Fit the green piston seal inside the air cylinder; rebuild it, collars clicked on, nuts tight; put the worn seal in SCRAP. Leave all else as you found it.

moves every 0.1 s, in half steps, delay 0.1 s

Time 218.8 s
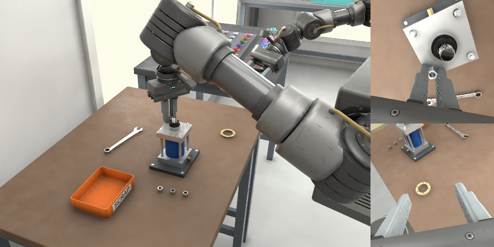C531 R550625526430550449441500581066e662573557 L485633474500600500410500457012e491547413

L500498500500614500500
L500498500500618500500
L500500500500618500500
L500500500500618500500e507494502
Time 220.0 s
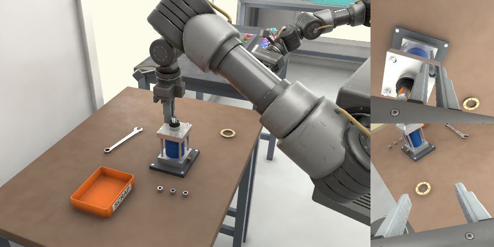C531 R550625526430550449441500581066e662573557 L485633474500600500542500591012e495542414

L500498500500620500500e496506499
L500498500500618500500
L500500500500616500500e502498499
L500500500500618500500e497504499
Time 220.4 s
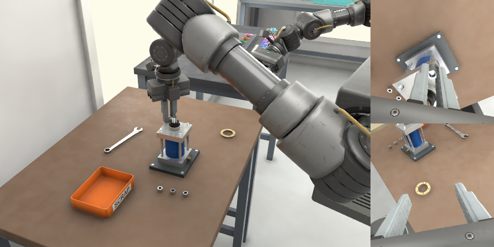C531 R550625526430550449441500581066e662573557 L485633474500600500592500540012e495541414

L500500500500616500500
L500500500500616500500e500498500
L500500500500618500500e500500500
L500500500500616500500e499500498
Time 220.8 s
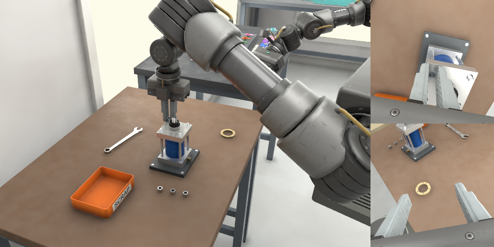C531 R550625526430550449441500581066e662573557 L485633474500600500586500450012e495541414

L500500500500612500500
L500498500500600500500
L498498501500562500500
L498498501500524500500
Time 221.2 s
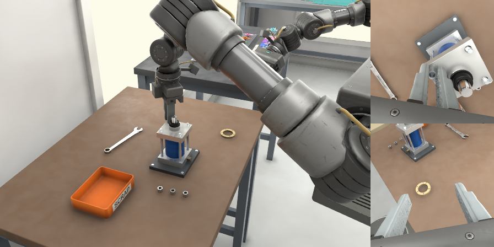C531 R550625526430550449441500581066e662573557 L485633474500600500534500406012e497540414

hold
hold
L498498501500500500510
L498498501500500500509
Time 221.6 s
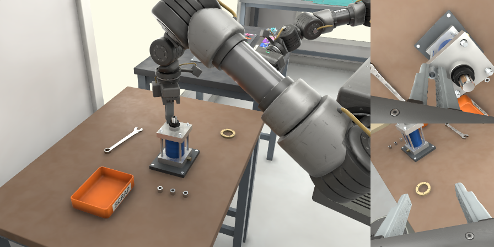C531 R550625526430550449441500581066e662573557 L485633474500600500516500401012e497539414

hold
L500500500500498500500
hold
hold
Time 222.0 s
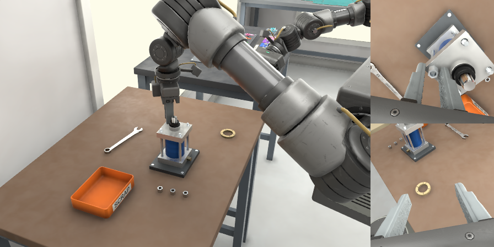C531 R550625526430550449441500581066e662573557 L485633474500600500516500401021e497539415

L501500497500462500500
L501500497500422500500
L499500498500396500500
L498500501500384500500
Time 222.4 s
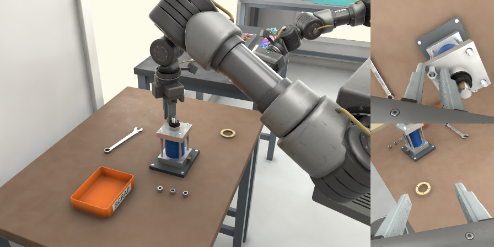C531 R550625526430550449441500581066e662573557 L485633474500600500549500413021e496541414

L500500500500380500500
L500500500500376500500
L500500500500378500500
L500500500500378500500e491516499
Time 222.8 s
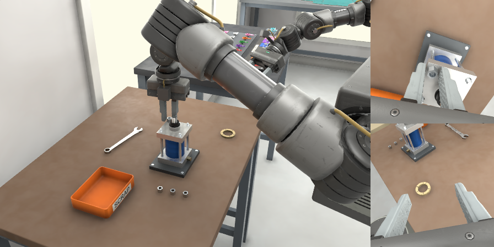C531 R550625526430550449441500581066e662573557 L485633474500600500598500480021e492546414

L502500499500378500500e497504499
L502500499500376500500e502496499
L500498500500376500500e500498500
L500500500500378500500e498502501
